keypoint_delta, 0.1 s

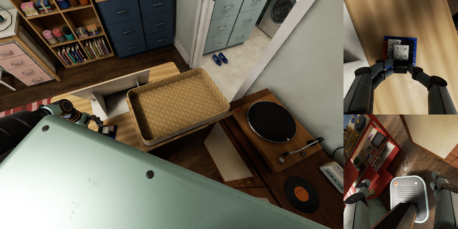R 208 904 -18, -14 81 57, 86 39 -34, 126, tips 0 -75 146, 12 74 147, -12 74 147. L -422 773 319, 31 95 -4, 1 -5 -100, 26, tips 0 21 145, 12 -22 146, -12 -22 146. Base. Camera 1669, 0 88 47, 100 0 0

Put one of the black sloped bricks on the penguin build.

Rt500500500i500500500m500500500 L501503500498501516498500486t500484494i500513496m500513496 B500500500
